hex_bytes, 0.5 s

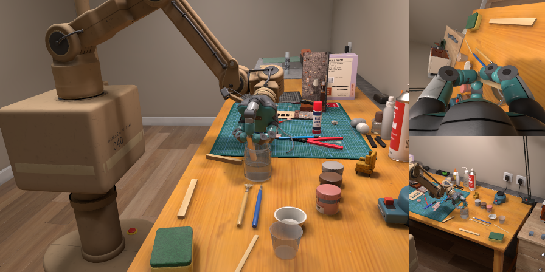R 92 273 749, -38 40 -83, 17 91 37, 9, tips 0 -11 109, 15 9 113, -15 9 113. Camera 388, -2 34 94, 100 6 0

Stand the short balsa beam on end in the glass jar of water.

800800800800800800DDE8007C380086682E7F479882F7ED
